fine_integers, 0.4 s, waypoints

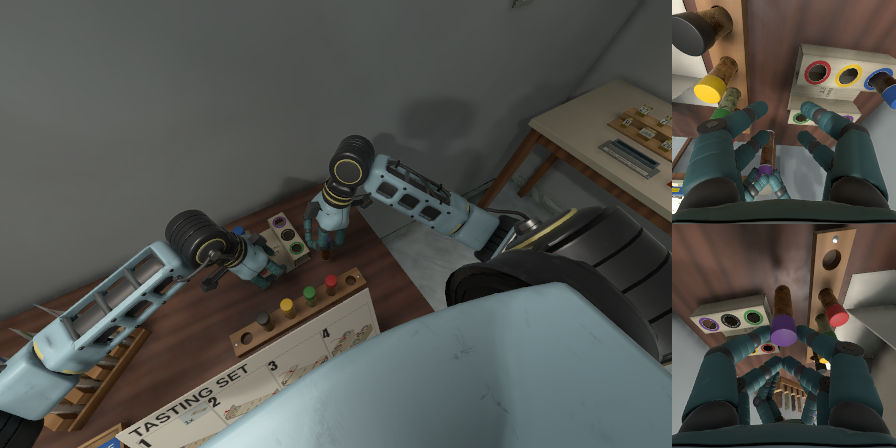R 388 -166 937, 4 34 -94, -99 14 1, 21, tips 19 -19 131, 19 18 131, -19 4 127, -19 -8 127. L 402 -50 913, 5 -34 -94, 99 13 1, 33, tips 19 25 131, 19 -24 131, -19 -24 131, -19 24 131. Base. Camera 113 -39 1473, 45 -29 -84, -54 -84 0
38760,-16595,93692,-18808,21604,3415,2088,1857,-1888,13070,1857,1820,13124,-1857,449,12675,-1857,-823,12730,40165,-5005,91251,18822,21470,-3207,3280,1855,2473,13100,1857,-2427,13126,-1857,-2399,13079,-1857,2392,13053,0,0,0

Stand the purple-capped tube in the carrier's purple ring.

49624,-13273,93576,-17149,22697,3079,607,1857,-1148,12873,1857,572,12725,-1857,561,12784,-1857,-904,12844,31690,-5647,90976,20662,20031,-3573,3314,1855,2499,13098,1857,-2466,13118,-1857,-2387,13072,-1857,2357,13066,3,1,1
